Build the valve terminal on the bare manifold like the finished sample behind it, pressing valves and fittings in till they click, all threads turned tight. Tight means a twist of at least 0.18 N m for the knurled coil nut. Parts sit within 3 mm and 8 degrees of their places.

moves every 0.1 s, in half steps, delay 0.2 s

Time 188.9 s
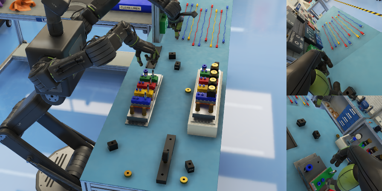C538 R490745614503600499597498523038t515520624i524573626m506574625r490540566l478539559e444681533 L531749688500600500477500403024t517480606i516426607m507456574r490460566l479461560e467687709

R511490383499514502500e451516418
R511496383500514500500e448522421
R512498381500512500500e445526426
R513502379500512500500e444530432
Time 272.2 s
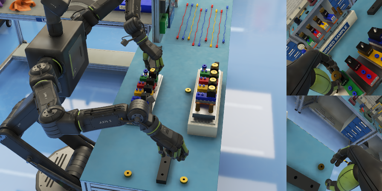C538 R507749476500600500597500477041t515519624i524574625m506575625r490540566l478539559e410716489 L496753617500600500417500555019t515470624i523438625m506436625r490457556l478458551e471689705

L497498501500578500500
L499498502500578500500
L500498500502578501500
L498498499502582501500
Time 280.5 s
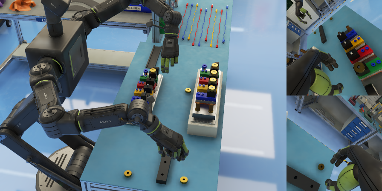C538 R507749476500600500597500477041t515519624i524574625m506575625r490540566l478539559e410716489 L513748613499600500498500600040t515481624i524426625m506426625r490460566l479461560e476693698

L521512497501414498500e465414458
L522512495501414498500e457400421
L521512497499422497500e452406398
L520510501499432497500e466440412
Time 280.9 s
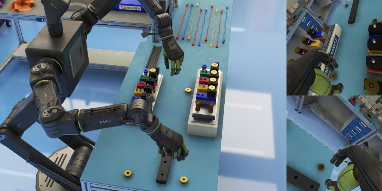C538 R507749476500600500597500477041t515519624i524574625m506575625r490540566l478539559e410717489 L519751611499600500439499579040t515481624i524426625m506426625r490460566l479461560e468675690

L518508500501438498500e485474435
L519512498500434500500e499492439
L522514495499424497500e510506438
L523514494499416497500e527526446
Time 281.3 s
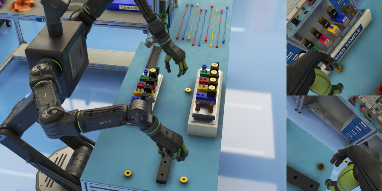C538 R507749476500600500597500477041t515519624i524574625m506575625r490540566l478539559e410717489 L523754611499600500408499540040t515481624i524426625m506426625r490460566l479461560e463667674

L524516492499414497500e539546452
L524518492499416497500e547560454
L523520494499416497500e548572452
L522520495499416497500e547584450
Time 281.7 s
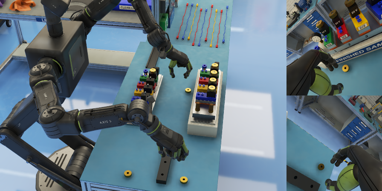C538 R507749476500600500597500477041t515519624i524574625m506575625r490540566l478539559e410717489 L528758609499600499402499478040t515481624i524426625m506426625r490460566l479461560e471676664

L521524495499418497500e544596448
L521526495499422497500e536602444
L517528497501428498500e520592436
L513528500501444498500e510578445
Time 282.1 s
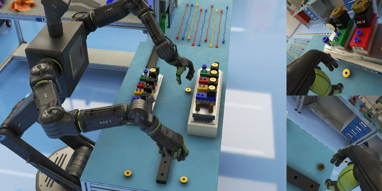C538 R507749476500600500597500477041t515519624i524574625m506575625r490540566l478539559e410717489 L534764608500600499433499426040t515481624i524426625m506426625r490460566l479461560e480695653

L507526499501464498500e504564464
L504518502500480500500
hold
hold
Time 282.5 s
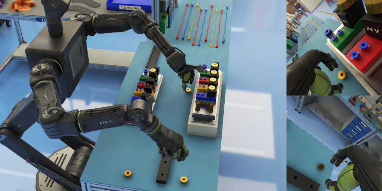C538 R507749476500600500597500477041t515519624i524574625m506575625r490540566l478539559e410716489 L536770607500600500460500409040t515481624i524426625m506426625r490460566l479461560e482708645

L498500504
L504512506e502516501
L506524510t500493500i500506500m500505500e507532504
L505530509t500487500i500512500m500511500e507538504
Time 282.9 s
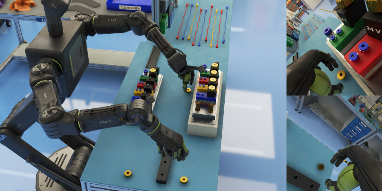C538 R507749476500600500597500477041t515519624i524574625m506575625r490540566l478539559e410717489 L537771608500600500460500408040t515481624i524426625m506426625r490460566l479461560e482710645

L502528505499500497500m500511500e506534501
L498516504e504524500
Lt501496498i499501499m500501499l500500499e502510496
Lt501490497i499503499m500502499r500500497l500500497
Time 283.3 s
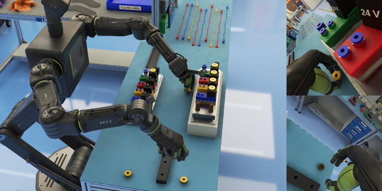C538 R507749476500600500597500477041t515519624i524574625m506575625r490540566l478539559e410716489 L538777609501600500460500408021t515471625i524436626m506435625r490460566l479461560e483716647

L499500502t502486496i498505498m500504498l501500497
L499500502t501487496i499506498r500500497
Li499508498m500506498r500500497l501499498
Ll501499498
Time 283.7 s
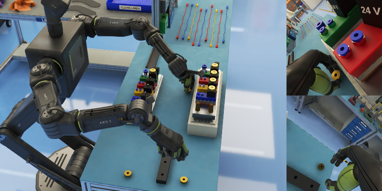C538 R507749476500600500597500477041t515519624i524574625m506575625r490540566l478539559e410717489 L538777609501600500460500408019t515469624i524435625m506435625r490460563l479461557e483716647

Lt501488497r500500497l500500498
L499494502r500500497l500500498
L499474502
L496454503r500499497l500499498
L494454504500502500500
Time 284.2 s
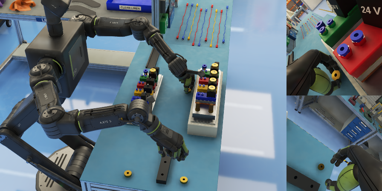C538 R507749476500600500597500477041t515519624i524574625m506575625r490540566l478539559e410717489 L538776609501600500460500408019t515470624i524436625m507435625r490460560l479460554e483715647

L486462502500508500500
L465460498500522500500r500499499l500499498
L442452496500536500500
L427450495501544503500
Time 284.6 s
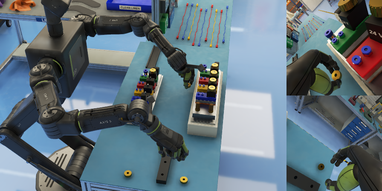C538 R507749476500600500597500477041t515519624i524574625m506575625r490540566l478539559e410717489 L535767608501600500455500410019t515470624i524436625m507435625r490459557l478459552e483709651

L422452495501548503500r499499499
L420454494501548503500
L421456492499548502500
L421460492499550502500e488456534
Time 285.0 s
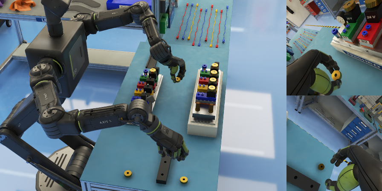C538 R507749476500600500597500477041t515519624i524574625m506575625r490540566l478539559e410717489 L520757606501600500428500431019t515470624i524436625m507435625r490458556l478458551e483700663

L420464494502550501500e485454530
L422470495502548501500e488468525
L429478494501544503500
L451488496501530503500
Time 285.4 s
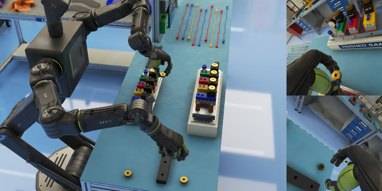C538 R507749476500600500597500478041t515519624i524574625m506575625r490540566l478539559e410717489 L503749604501600500408501462019t515470624i524436625m507435625r490458556l478458551e480691670

L474498498499514502500
L490504502499506502500
L496504503
hold
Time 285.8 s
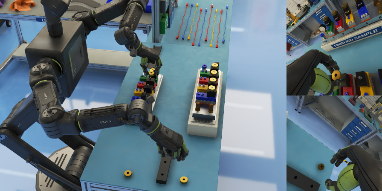C538 R507749476500600500597500477041t515519624i524574625m506575625r490540566l478539559e410717489 L494747603500600500402500480019t515470624i524436625m507435625r490458556l478458551e480691672

hold
hold
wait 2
L499500502
hold
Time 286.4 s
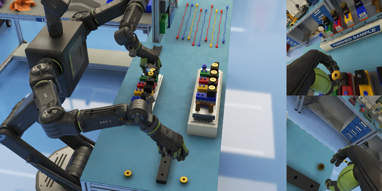C538 R507749476500600500597500477041t515519624i524574625m506575625r490540566l478539559e410717489 L494748603500600500402500481019t515470624i524436625m507435625r490458556l478458551e480691672

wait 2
L498498504
L495500506498500499500
L492504507496500498500
L496508504
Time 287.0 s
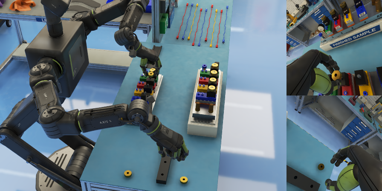C538 R507749476500600500597500477041t515519624i524574625m506575625r490540566l478539559e410717489 L494748603500600500402500481019t515470624i524436625m507435625r490458556l478458551e480691673

L498510504
L499510502
L497508501
L497508501
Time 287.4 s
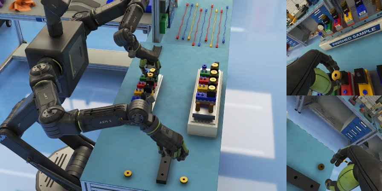C538 R507749476500600500597500477041t515519624i524574625m506575625r490540566l478539559e410717489 L493750603500600499402500481019t515470624i524436625m507435625r490458556l478458551e481692673

L498508504
L498510504
L497512501
L499496502
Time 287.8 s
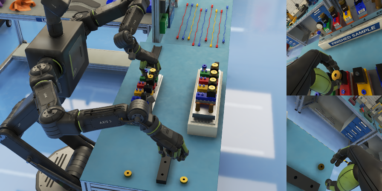C538 R507749476500600500597500477041t515519624i524574625m506575625r490540566l478539559e410717489 L493752603501600499402500481019t515470624i524436625m507435625r490458556l478458551e481693673

L498496504
hold
hold
hold
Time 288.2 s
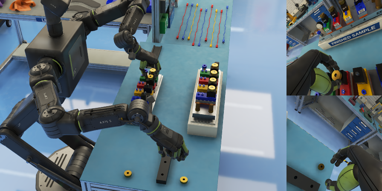C538 R507749476500600500597500477041t515519624i524574625m506575625r490540566l478539559e410717489 L493752603500600499402500481019t515470624i524436625m507435625r490458556l478458551e481693673

hold
L496500503500516500500
L496500503500532500500
L496500503500538500500
L496502503500538500500
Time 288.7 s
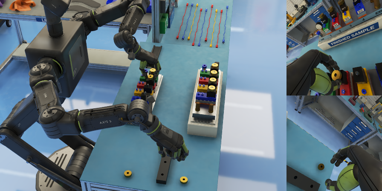C538 R507749476500600500597500477041t515519624i524574625m506575625r490540566l478539559e410717489 L493752603500600499401500489019t515470624i524436625m507435625r490458556l478458551e481694676

L496502503500536500500
L496502503500534500500
L496502503500522500500
hold
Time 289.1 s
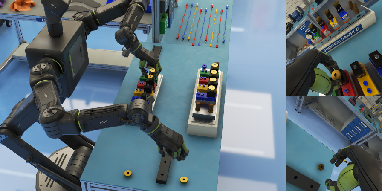C538 R507749476500600500597500478041t515519624i524574625m506575625r490540566l478539559e410717489 L493752604501600499401501516019t515469624i524436625m507435625r490458556l478458551e481696684

hold
L513504511501500503500t502491498i499506499m499505499
L530506520503500504500t501497499i500502499m500502499
L544506515t499500500i500498500m500497500e499506511
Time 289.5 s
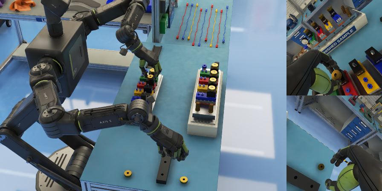C538 R507749476500600500597500477041t515519624i524574625m506575625r490540566l478539559e410717489 L493752604501600499403501523019t515470624i524436625m507435625r490458556l478458551e481697685

L548502502t499500499i500494500m501493501
L541498480t501500499i500492501m500492501
L524498465t504507499i500489500m500490500r500500503l500501504
L499496462t506508499m500492500r500501504l500501503
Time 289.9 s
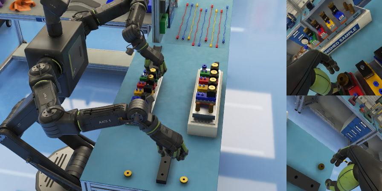C538 R507749476500600500597500478041t515519624i524574625m506575625r490540566l478539559e410717489 L501754606499600500403499523027t511476625i524434625m507433625r490458556l478458551e482699686

L478496467t509510500i500494500m500494500r500502507l501502506
L463498484t510514502r500500504l501501503
L459500506t508518502r500500504
L469502527t502517502r500500502l500500502
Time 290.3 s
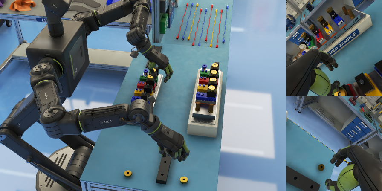C538 R508750476500600500597500477041t515519624i524574625m506575625r490540566l478539559e410717489 L502753598499600500403499523034t515473622i524424625m507424625r490459561l478460555e483698680

L487498536t498506501r500500502
L506498532t496497500r500500502e494496526
L521498526t496493500l501500502
L528498512t497494500r500501501
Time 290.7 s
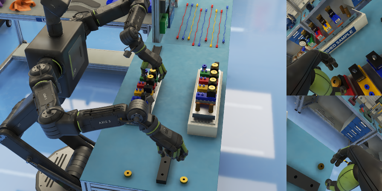C538 R507749476500600500597500477041t515519624i524574625m506575625r490540566l478539559e410717489 L497753603499600500403499523051t519490624i524424625m506424625r490459564l478461558e481698685

L530498499t498494500r500501501
L527498482t500492500
L518498469t502490500
L496498462t507489500
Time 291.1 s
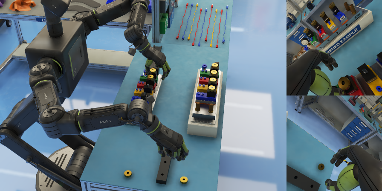C538 R507749476500600500597500477041t515519624i524574625m506575625r490540566l478539559e410717489 L503754605499600500403499523051t511489624i524424625m506424625r490460566l479461559e482699686

L475498465t511491500
L460500482t513499501
L456500503t511507502
L466500523t506511502
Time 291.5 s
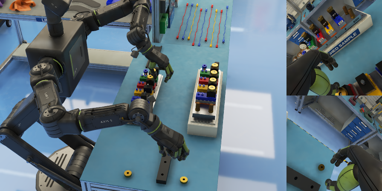C538 R508750476500600500597500478041t515519624i524574625m506575625r490540566l478539559e410717489 L503753599499600500403499523032t512471622i524424625m506424625r490460566l479461559e483698680

L482500536t501512501e495494524
L504500538t498509501
L519500529t494507500
L531500513t493502500
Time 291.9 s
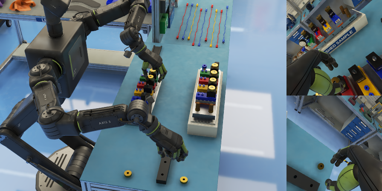C538 R507749476500600500597500477041t515519624i524574625m506575625r490540566l478539559e410716489 L497753603499600500403499523043t524482624i524424625m506424625r490460566l479461560e481697685

L535498497t493498500
L528498480t494493500
L516498468t498488500
L497496465t504486500
